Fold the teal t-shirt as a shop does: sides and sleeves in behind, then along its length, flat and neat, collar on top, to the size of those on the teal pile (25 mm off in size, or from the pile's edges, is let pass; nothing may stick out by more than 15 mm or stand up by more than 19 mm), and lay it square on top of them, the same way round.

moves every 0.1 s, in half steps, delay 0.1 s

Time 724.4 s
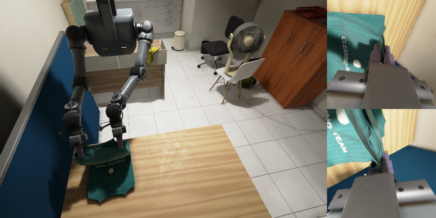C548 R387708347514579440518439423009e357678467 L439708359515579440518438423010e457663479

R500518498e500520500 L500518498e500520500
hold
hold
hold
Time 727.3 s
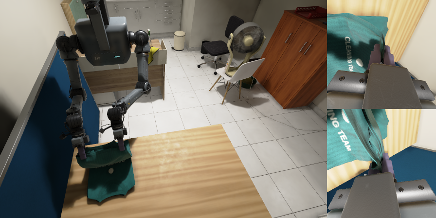C548 R387713347514579440518438423009e346696460 L439713360514579440518439423010e464691473

R510502518 L509500516 B508495500
R507500515500498500500 L507500515500498500500 B507496499
R504500511 L507500513 B506497499
R506500509 L506500509 B504497499
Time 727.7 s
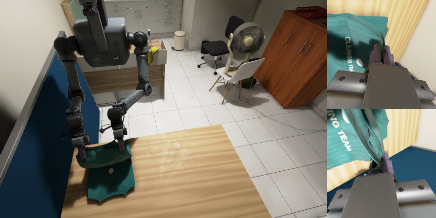C548 R387713347514579440518438423009e344698458 L439713360514579440518439423010e465693472

L503500505 B502498500
hold
L500500502
hold
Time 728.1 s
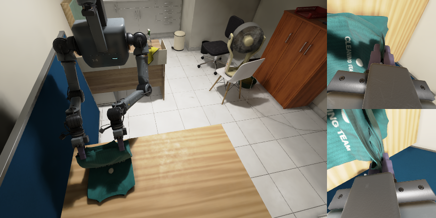C548 R387713347514579440519438423009e343698458 L439713360515579440519438423010e465693471

hold
hold
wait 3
R501502496 L501502496
R502506491502500500500 L502504491502500500500
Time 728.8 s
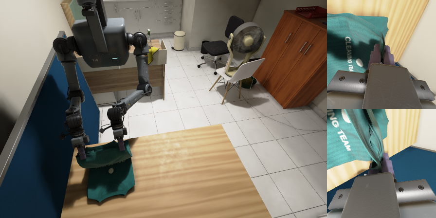C548 R387713347515579440519438423009e343698458 L439713360515579440519439423010e465694471

R503510485504500501500 L503508483504500501500
R504512479504500501500 L504512479504500501500
R505514476504500501500 L505516476504500501500
R506518478504500501500 L506518478504500501500
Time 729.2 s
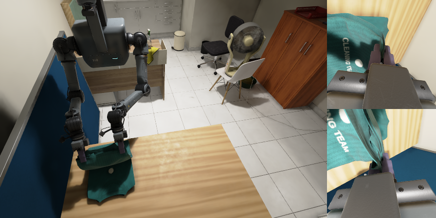C548 R388715343514580442519441422009e345696455 L440715356514580442519441422010e463692470

R504520481504500501500 L504520481504500501500
R503522483504500501500 L504520481504500501500
R503522483504502501500 L505522483504500501500
R505522483504500501500 L505524485504500501500
